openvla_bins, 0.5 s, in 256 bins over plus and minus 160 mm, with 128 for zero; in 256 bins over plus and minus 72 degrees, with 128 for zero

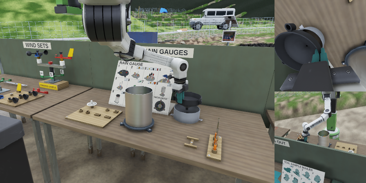R 265 55 1108, 13 89 43, -72 39 -57, 7. Base. Camera 548, 0 -95 -33

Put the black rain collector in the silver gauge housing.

81 48 88 128 128 128 0 128 128 128
